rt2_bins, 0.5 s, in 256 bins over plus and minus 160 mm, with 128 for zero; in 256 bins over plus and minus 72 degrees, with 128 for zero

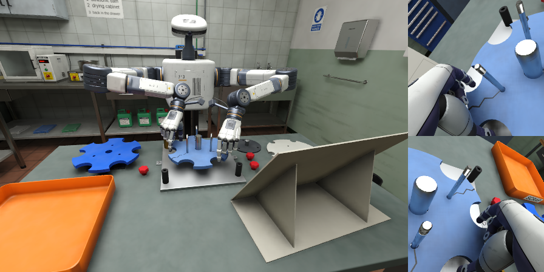R 458 -97 48, 1 3 -100, 87 -50 0, 54, tips 15 -1 125, 15 94 125, 6 43 74, -10 40 66, -21 39 60. L 561 83 48, -2 -3 -100, -87 50 0, 54, tips 15 1 124, 15 -94 126, 6 -43 74, -10 -41 66, -21 -39 59. Base. Camera 1155 -106 420, -88 17 -44, 17 98 3

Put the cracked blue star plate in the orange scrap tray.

0 128 128 128 128 128 128 128 128 131 128 128 123 128 128 128 128 128 128 128 128 128 128 128 128 128 128 128 128 132 128 123 128 128 132 128 128 128 128 128 128 128 128 128 128 128 128 128
